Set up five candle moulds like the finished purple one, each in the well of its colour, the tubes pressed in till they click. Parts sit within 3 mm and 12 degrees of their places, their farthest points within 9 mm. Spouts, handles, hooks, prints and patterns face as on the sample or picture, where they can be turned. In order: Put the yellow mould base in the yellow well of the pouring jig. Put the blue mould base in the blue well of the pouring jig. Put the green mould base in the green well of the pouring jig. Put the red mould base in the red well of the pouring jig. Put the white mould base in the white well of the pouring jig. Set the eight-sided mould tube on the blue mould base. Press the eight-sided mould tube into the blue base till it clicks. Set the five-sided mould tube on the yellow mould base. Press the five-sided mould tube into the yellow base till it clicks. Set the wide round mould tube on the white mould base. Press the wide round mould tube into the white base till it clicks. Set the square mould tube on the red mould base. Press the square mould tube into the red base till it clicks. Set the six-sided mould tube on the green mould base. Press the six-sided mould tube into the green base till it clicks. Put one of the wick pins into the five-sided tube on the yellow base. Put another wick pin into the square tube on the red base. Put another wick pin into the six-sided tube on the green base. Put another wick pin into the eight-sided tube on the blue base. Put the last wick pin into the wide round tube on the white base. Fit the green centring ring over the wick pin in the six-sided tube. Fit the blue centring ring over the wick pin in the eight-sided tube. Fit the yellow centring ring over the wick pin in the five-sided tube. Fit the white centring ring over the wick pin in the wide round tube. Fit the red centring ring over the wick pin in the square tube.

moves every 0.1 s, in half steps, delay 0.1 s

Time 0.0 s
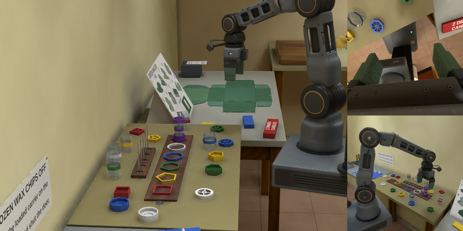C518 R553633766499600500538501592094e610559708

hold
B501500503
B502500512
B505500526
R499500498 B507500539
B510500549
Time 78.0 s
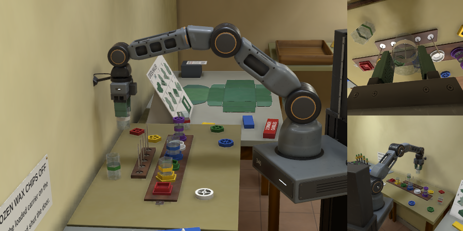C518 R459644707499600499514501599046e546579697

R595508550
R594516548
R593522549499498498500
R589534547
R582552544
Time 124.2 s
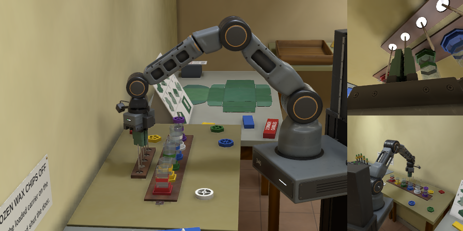C518 R469667688499600499562501578003e546579690

R521442473500494500500
R537442457502494499500
R548446443502494499500
R554452435500492500500
R556460434499492498500
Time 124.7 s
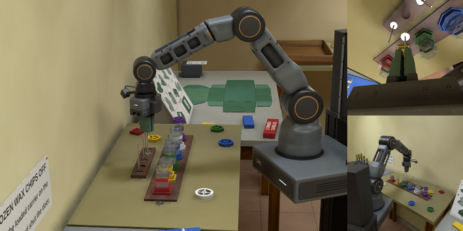C518 R477651678499600499559501581003e556571686

R550474440499492498500
R541488447499492498500
R528504465499494498500
R515516482500496500500
R506514494
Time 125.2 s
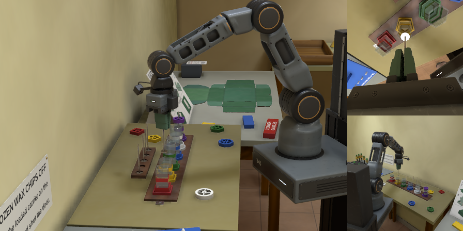C518 R489646663500600499552501585003e567565682

hold
hold
hold
R497518499
R497536499
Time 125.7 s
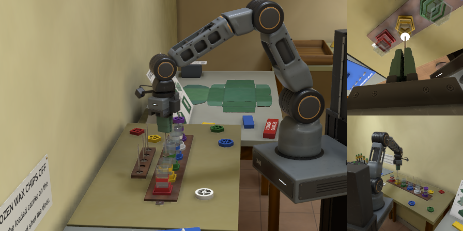C518 R490648663500600499552501586003e567565682

R500548500
R501552502
R500550500
R500542500
R500532500
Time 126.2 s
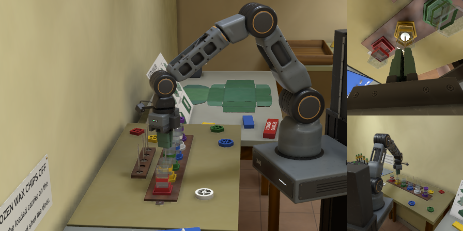C518 R489661663500600499552501585003e562568681

R500522500
R500516500
R500510500
hold
hold
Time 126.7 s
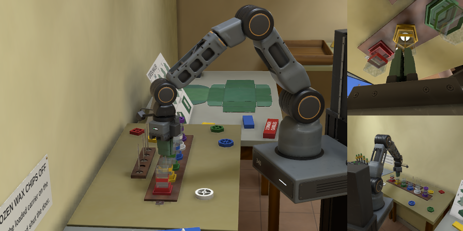C518 R490666663500600499552501585003e559570680

R500500500499500498519
hold
hold
hold
hold
hold
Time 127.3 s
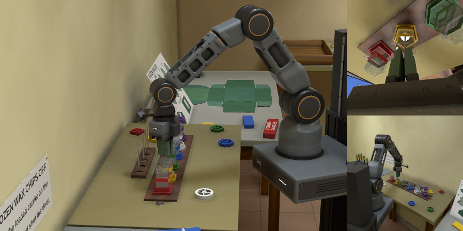C518 R490666663501600499552501585014e559570680

hold
hold
R500498500
R500490500
R500478500
R500466500
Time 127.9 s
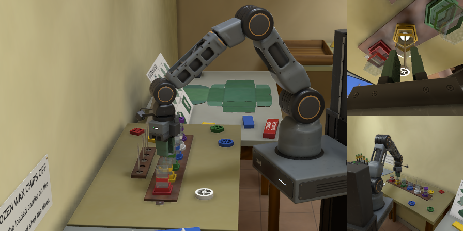C518 R490665663501600499552501585022e559570681

R497458502500498500500
R479462512500496500500
R459470525500494500500
R440484536500492500500
R429492541501490502500
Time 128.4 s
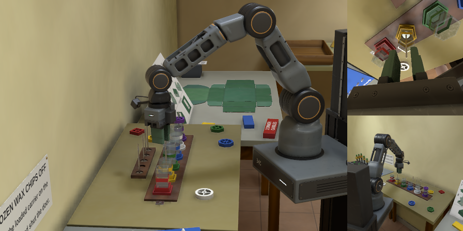C518 R485656665500600499549501587022e560569682

R434500537501488502500
R445506533500490500500
R462510523500492500500
R478514511501492502500
R491510505
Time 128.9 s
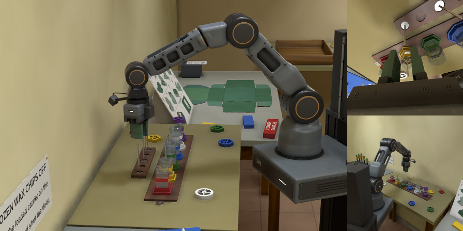C518 R469656675500600499541501591022e549577684

hold
hold
hold
R500526500
R500550500
